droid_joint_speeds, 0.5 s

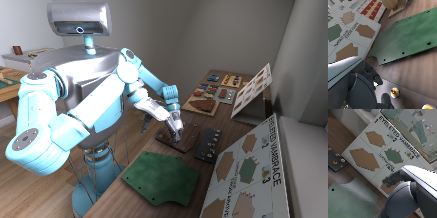R joints 90 39 -62 124 56 -104 71, 499 -143 203, 1 0 -100, 100 0 1, 96, tips 15 -12 123, 21 106 124, 4 106 125. L joints 51 27 -49 116 40 -81 18, 483 52 36, 0 0 -100, -73 69 0, 13, tips 17 -27 106, 18 -66 107, 7 -44 69. Torso joints 230. Base. Camera 719 -563 569, -37 79 -49, 90 44 1

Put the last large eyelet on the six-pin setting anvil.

[0.00, 0.00, 0.00, 0.00, 0.00, 0.00, 0.00, 0.00, 0.000, 0.000, 0.000, 0.000, 0.000, 0.000, 0.000, 0.000, 0.000, 0.28, 0.01, 0.06, -0.69, 0.71, 0.24, -1.07, 0.87, 0.000, 0.000, 0.000, 0.000, 0.000, 0.000, 0.000, 0.002, 0.009, 0.000, 0.000, 0.000, 0.000]
